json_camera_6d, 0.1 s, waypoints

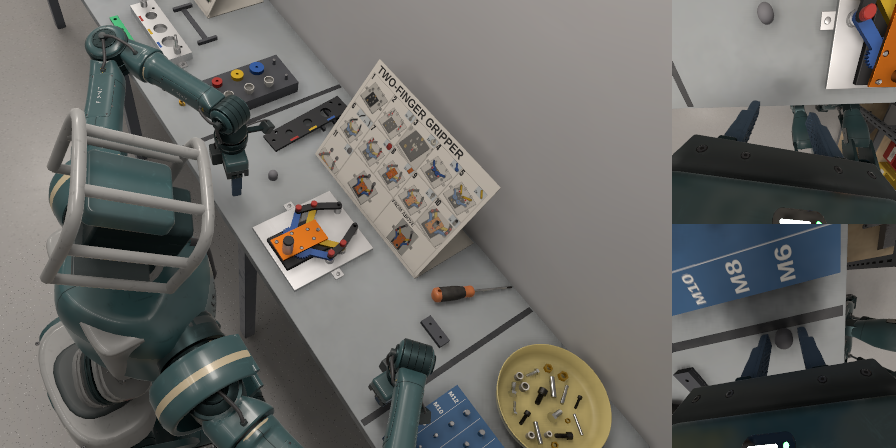R 110 347 1205, -13 53 84, -83 41 -39, 38. L -234 -104 1328, -13 53 84, 32 82 -47, 65. Base. Camera 1995, 13 -53 -84
{"right": {"position": [0.110, 0.347, 1.205], "rotation": [0.549, 0.744, -0.381, -0.826, 0.411, -0.386], "gripper": 0.038}, "left": {"position": [-0.234, -0.104, 1.328], "rotation": [0.938, -0.211, 0.275, 0.322, 0.822, -0.470], "gripper": 0.065}, "base": [0.000, 0.000, 0.000]}

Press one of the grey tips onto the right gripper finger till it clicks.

{"right": {"position": [0.111, 0.346, 1.205], "rotation": [0.549, 0.744, -0.381, -0.826, 0.411, -0.385], "gripper": 0.000}, "left": {"position": [-0.234, -0.105, 1.328], "rotation": [0.937, -0.213, 0.277, 0.326, 0.820, -0.470], "gripper": 0.065}, "base": [0.000, 0.000, 0.000]}
